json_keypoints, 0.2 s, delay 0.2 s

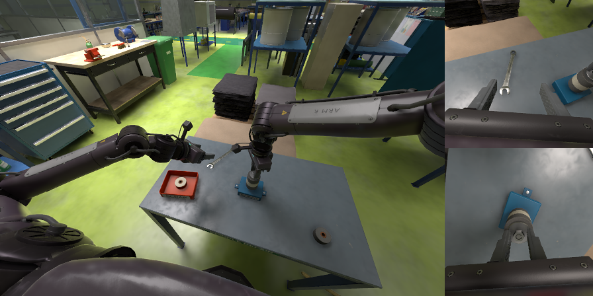R 507 -1 149, 0 -1 -100, 90 44 0, 26. L 515 215 197, 68 -31 -66, -42 -91 0, 72. Base. Camera 133 26 647, 67 20 -72, 29 -96 0
{"right": {"points": [507.1, -0.5, 269.0, 486.2, -11.3, 149.1, 527.7, 8.9, 149.0]}, "left": {"points": [433.1, 252.6, 275.8, 496.1, 173.2, 196.9, 534.2, 256.5, 196.7]}, "base": [0.0, 0.0, 0.000]}

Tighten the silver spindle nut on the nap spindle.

{"right": {"points": [507.5, -1.2, 269.3, 501.3, -23.5, 149.3, 513.1, 21.2, 149.3]}, "left": {"points": [433.0, 252.7, 275.9, 496.0, 173.3, 197.0, 534.1, 256.5, 196.8]}, "base": [0.1, 0.0, 0.000]}
